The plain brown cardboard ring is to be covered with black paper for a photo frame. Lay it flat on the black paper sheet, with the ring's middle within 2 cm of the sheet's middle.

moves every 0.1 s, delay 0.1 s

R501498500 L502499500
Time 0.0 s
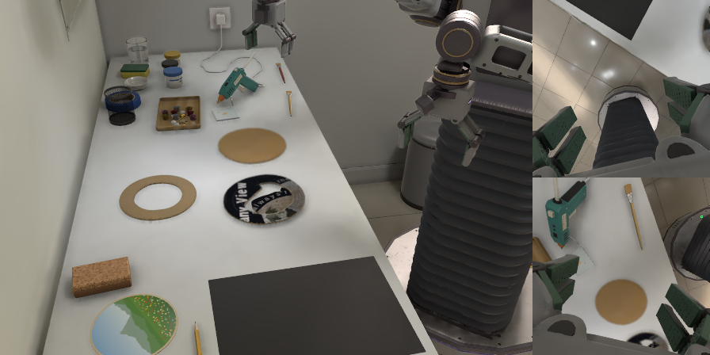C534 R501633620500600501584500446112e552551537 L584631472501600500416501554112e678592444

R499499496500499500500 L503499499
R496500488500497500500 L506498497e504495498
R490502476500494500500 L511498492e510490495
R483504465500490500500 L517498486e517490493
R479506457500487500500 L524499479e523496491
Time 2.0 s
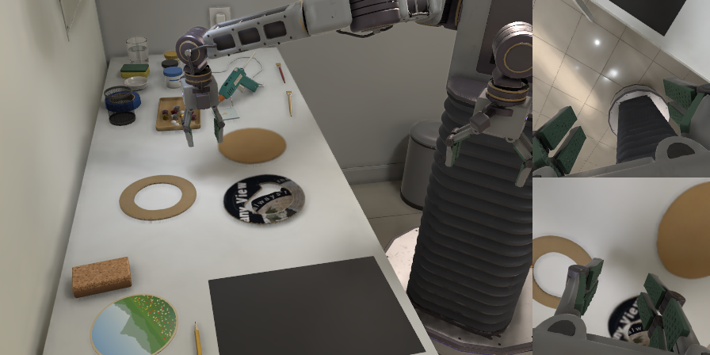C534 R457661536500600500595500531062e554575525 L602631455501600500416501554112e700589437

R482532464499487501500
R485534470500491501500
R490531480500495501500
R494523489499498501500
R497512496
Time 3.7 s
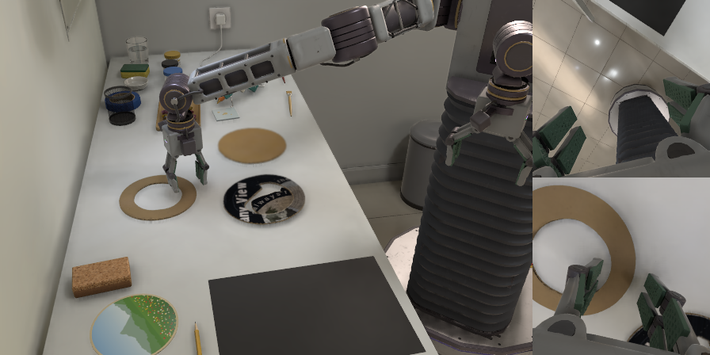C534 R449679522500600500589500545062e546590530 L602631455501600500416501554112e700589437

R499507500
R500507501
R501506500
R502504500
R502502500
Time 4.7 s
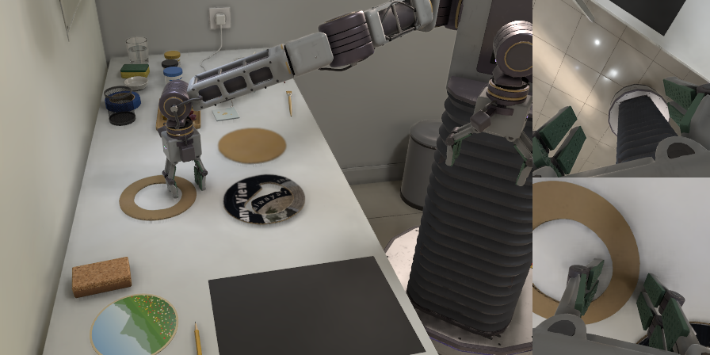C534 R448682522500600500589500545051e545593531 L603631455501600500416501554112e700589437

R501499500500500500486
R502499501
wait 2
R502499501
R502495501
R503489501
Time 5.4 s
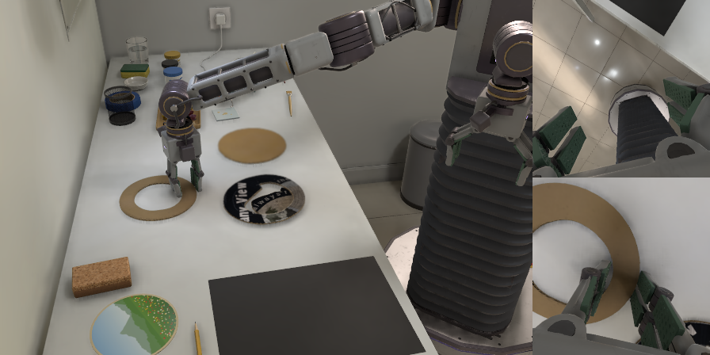C534 R448682521500600500589500545041e545593531 L602631455501600500416501554112e700589437

R504479499
R506473496
R507475494500499500500
R508482494
R505490496
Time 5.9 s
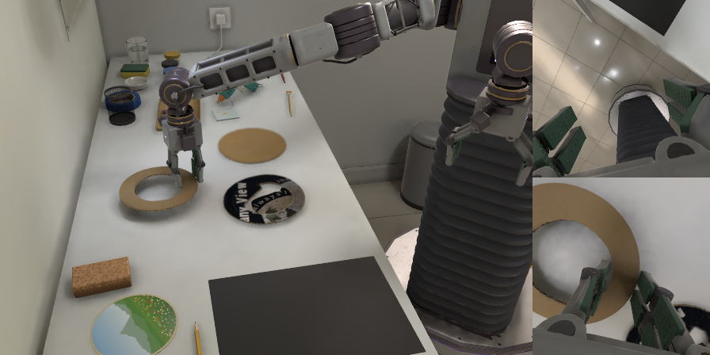C534 R450673520500600500589500546041e548586528 L603631455501600500416501554112e700589437

hold
hold
R502498501
hold
R503497499
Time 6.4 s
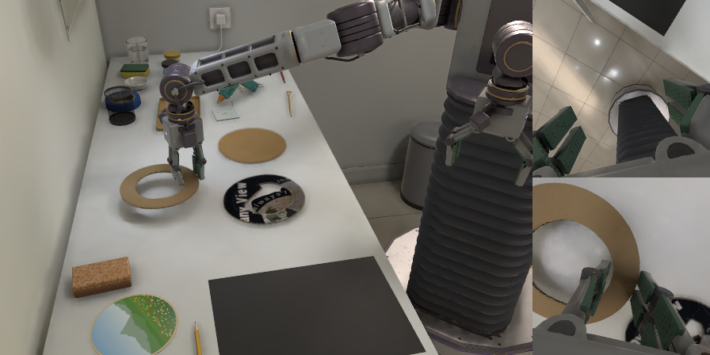C534 R451672519500600500589500546041e548586528 L602631455501600500416501554112e700589437

R506497495500499500500
R512496487500496500500
R520494476500491500500e513495490
R526492465500487500500
R529492458500484500500
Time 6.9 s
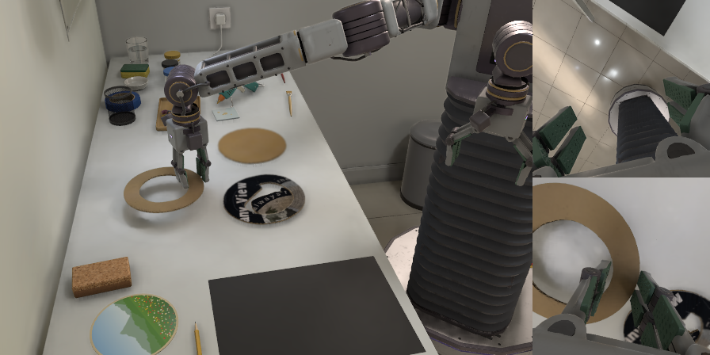C534 R456670511500600500585500553041e555583523 L602631455501600500416501554112e700589437

R530493454500483500500
R529495453500482500500
R528495453500482500500
R528496454500483500500
R529496454500483500500
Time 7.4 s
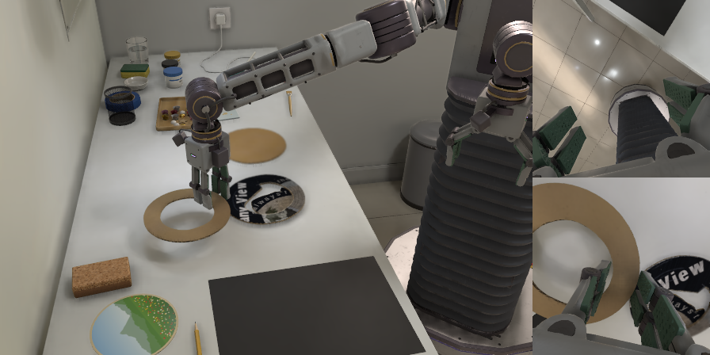C534 R471668486500600500564500577041e565583516 L602631455501600500416501554112e700589437

R531498455499482500500
R533498456499482500500
R536499459499483500500
R539501461500483500500
R541503463500483500500
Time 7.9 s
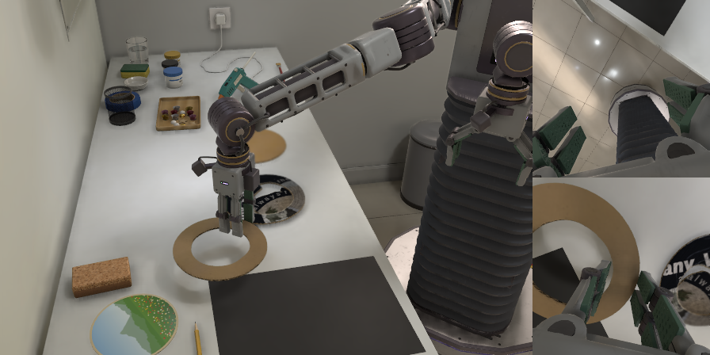C534 R487668463500600500536500593041e574585511 L603631455501600500416501554112e700589437

R542504464499482500500e512506494
R542507466499482500500e512508495
R542509468499483500500e512510496
R540513472500484500500
R535515476500486500500
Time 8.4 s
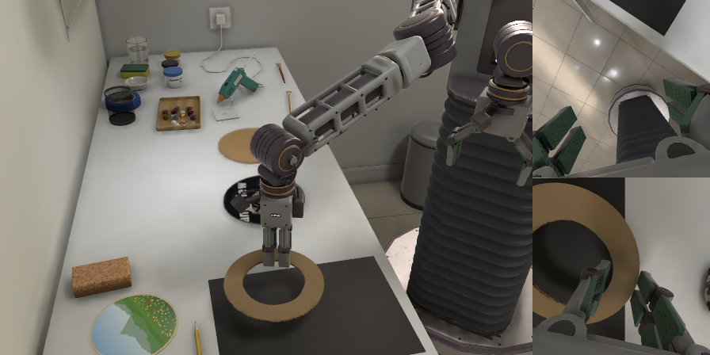C534 R506672445500600500508500600041e582587509 L603631455501600500416501554112e700589437

R525515484499490500500 L501499501
R516512491499494500500
R507505497
R503500501
hold
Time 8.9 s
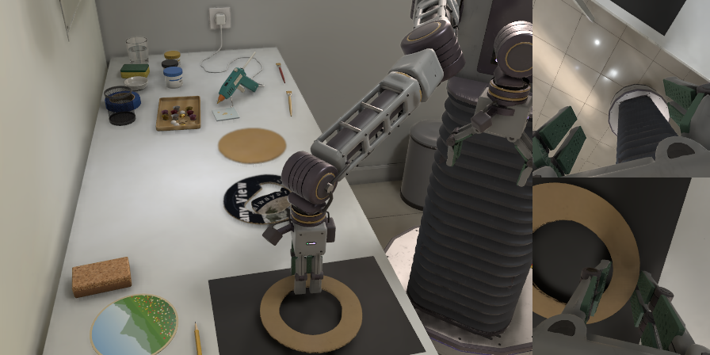C534 R518679437500600500491500600041e585592508 L603631455501600500416501554112e700589437

R501498502
hold
hold
R500499502
R500499503
hold
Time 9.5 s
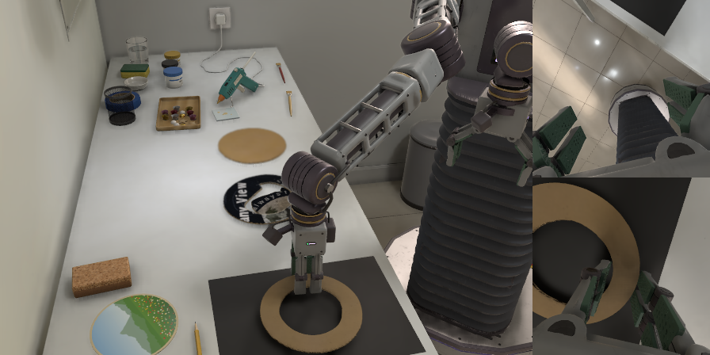C534 R518680437500600500492500600041e585592508 L603631455501600500416501554112e700589437

hold
hold
R499501503
R498505504
R498507504
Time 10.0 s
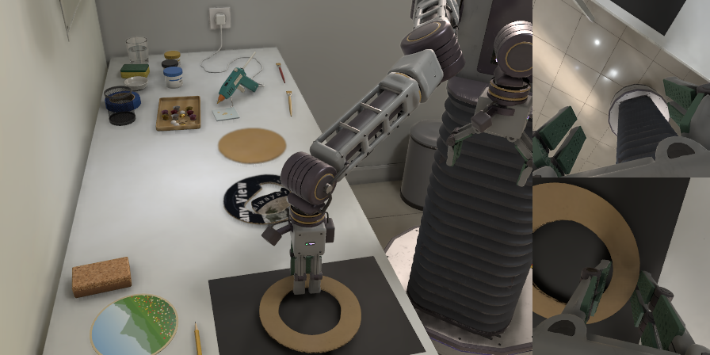C534 R517681438500600500492500600041e585593508 L603631455501600500416501554112e700589437

R500506503
R501503502
hold
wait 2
R501499502
R501497502500500499518
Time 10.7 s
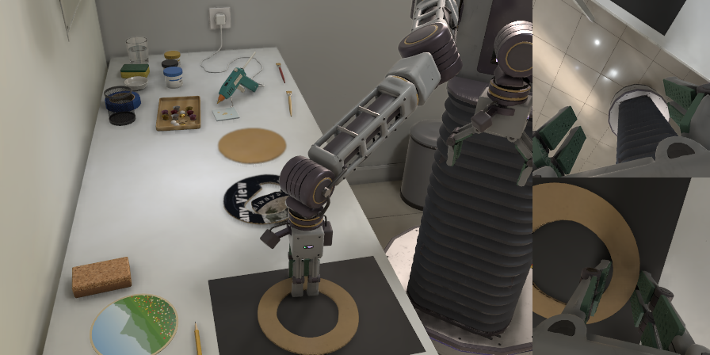C534 R517682438499600500492500600041e584594508 L603631455501600500416501554112e700589437

hold
hold
hold
R502497502
R501493502
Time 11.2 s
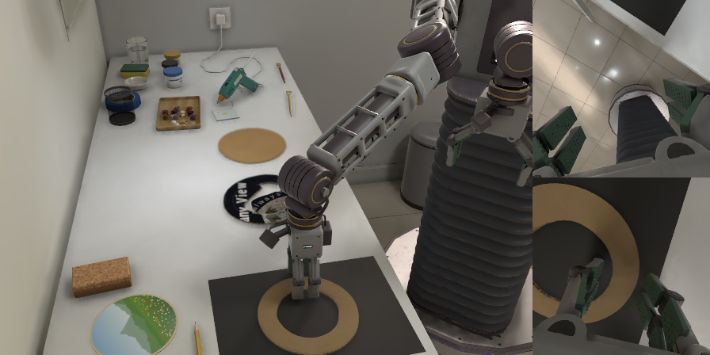C534 R517682438500600500492500600059e584594508 L603631455501600500416501554112e700589437

R501487501500499500507
R501477501
R501472502
R501479502
R501491502e493493501
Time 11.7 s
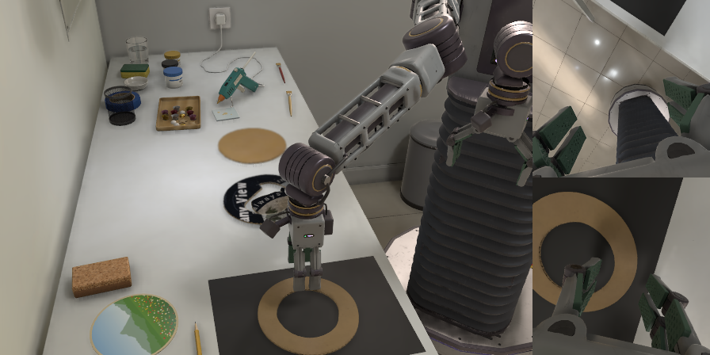C534 R517673438500600500491500600066e586588507 L603631455501600500416501554112e700589437

R501498502
R501498502500500500526
R502484503e493483503
R503466504e497470504
R502465503e495474504
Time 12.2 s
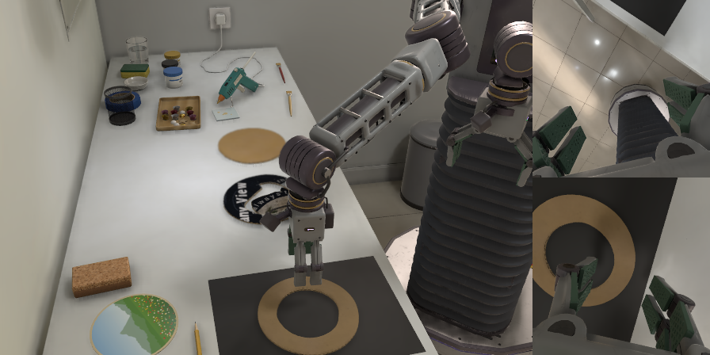C534 R517671438500600501491499600084e586585507 L603631454501600500416501554112e700589437

R502484503e493490504
R500497502e489498504
Re487499504
Re487498505
hold
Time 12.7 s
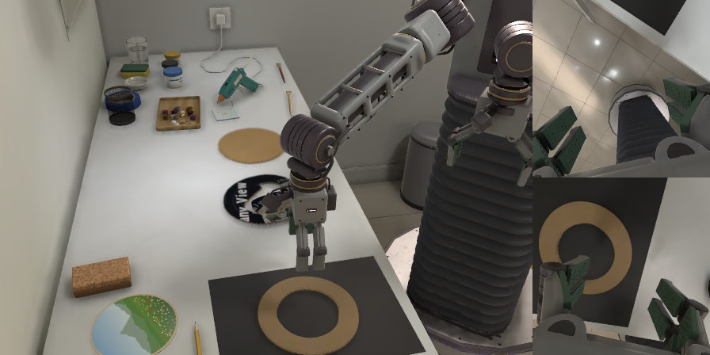C534 R517663439500600500491500600092e584574509 L603631455501600500416501554112e700589437

R502493503500500500520e494498503
R504482505
R504472506
R505476506
R504485506
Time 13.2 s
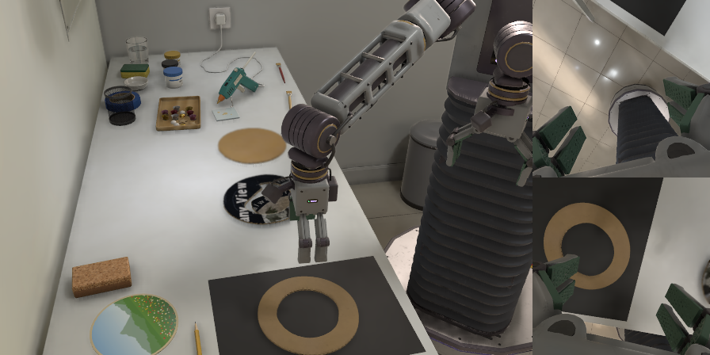C534 R518657440500600500491500600112e586569510 L603631455501600500416501554112e700589437

R502493504500500500500
hold
hold
hold
hold
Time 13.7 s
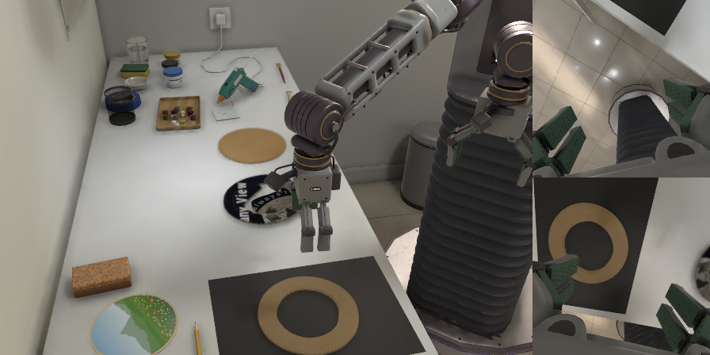C534 R519653441500600500491500600112e588566510 L603631455501600500416501554112e700589437

hold
hold
hold
hold
hold
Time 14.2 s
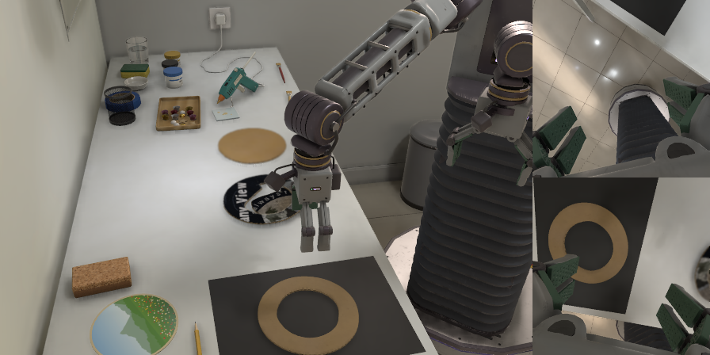C534 R519653441500600500491500600112e588566510 L603631455501600500416501554112e700589437

done
